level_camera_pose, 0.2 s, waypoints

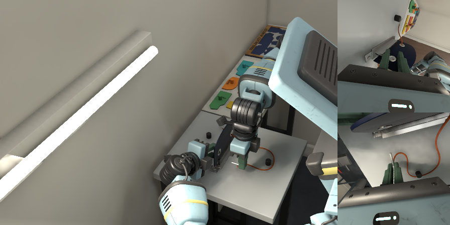R 153 927 871, -2 100 -3, 49 4 87, 5. L 64 910 922, 57 37 73, 20 -93 32, 22. Base. Camera 969, -5 63 78, 100 9 0
R538732468498600497549504587005 L516728481557537573520407532022 B500500500

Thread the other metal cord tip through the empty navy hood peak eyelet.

R534727472494599488549513586000 L516728481558537573520407532022
